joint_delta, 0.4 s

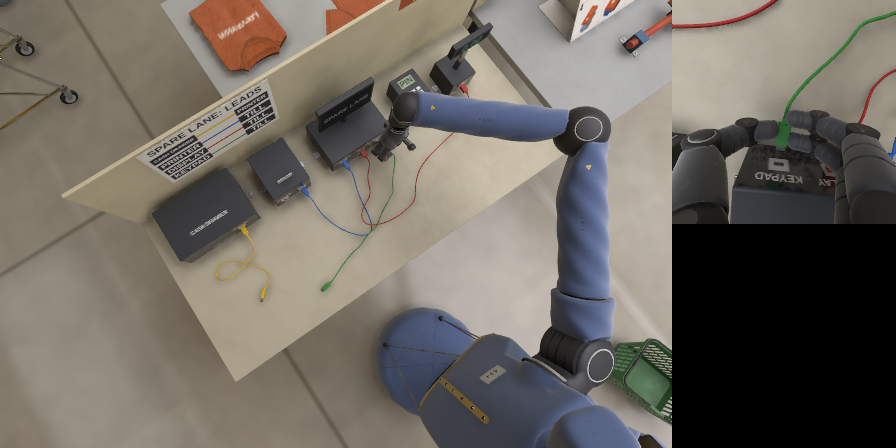R joints 113 43 -124 85 -72 21 43, 854 -400 44, -3 5 -100, 5 100 5, 8, tips 0 -17 158, 15 11 160, -15 15 160. Torso joints 572. Base. Camera 633 99 1339, 12 -12 -99, -69 -72 1

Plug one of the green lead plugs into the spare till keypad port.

R498497500494501500498492t500517490i500487492m500485492 B500500500
